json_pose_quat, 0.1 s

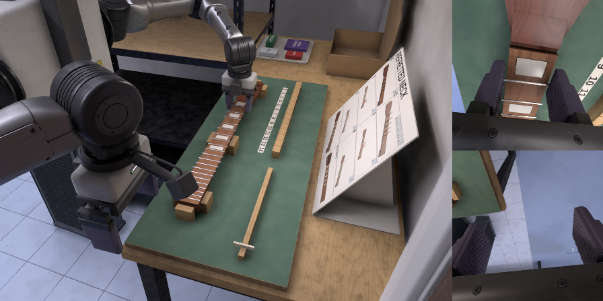R 380 -300 274, 0 0 -100, 0 -100 0, 94. L 368 341 72, 0 0 -100, 100 -3 0, 49. Base. Camera 606 -572 638, -23 75 -62, 96 29 -1
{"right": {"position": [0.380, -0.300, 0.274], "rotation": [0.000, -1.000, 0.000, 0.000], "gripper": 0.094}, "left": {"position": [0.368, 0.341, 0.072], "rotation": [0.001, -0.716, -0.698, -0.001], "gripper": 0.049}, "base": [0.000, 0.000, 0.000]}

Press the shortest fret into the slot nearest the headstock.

{"right": {"position": [0.380, -0.301, 0.274]}, "left": {"position": [0.367, 0.342, 0.065], "gripper": 0.038}}
